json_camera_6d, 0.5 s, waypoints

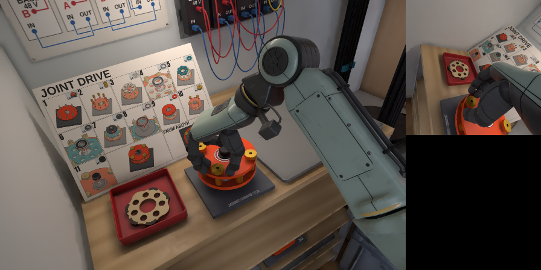R 31 67 544, 11 78 62, -94 -12 32, 36, tips 20 29 148, 30 84 150, 8 84 149, -13 48 80. Base. Camera 504, -11 -78 -62
{"arm": {"position": [0.031, 0.067, 0.544], "rotation": [-0.321, 0.615, -0.720, -0.940, -0.118, 0.319], "gripper": 0.036, "thumb": [0.020, 0.029, 0.148], "index": [0.030, 0.084, 0.150], "middle": [0.008, 0.084, 0.149], "ring": [-0.013, 0.048, 0.080]}, "base": [0.000, 0.000, 0.000]}

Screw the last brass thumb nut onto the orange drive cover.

{"arm": {"position": [0.030, 0.068, 0.545], "rotation": [-0.321, 0.616, -0.719, -0.940, -0.119, 0.319], "gripper": 0.022, "thumb": [0.019, 0.034, 0.148], "index": [0.030, 0.076, 0.150], "middle": [0.008, 0.076, 0.150], "ring": [-0.013, 0.048, 0.080]}, "base": [0.000, 0.000, 0.000]}
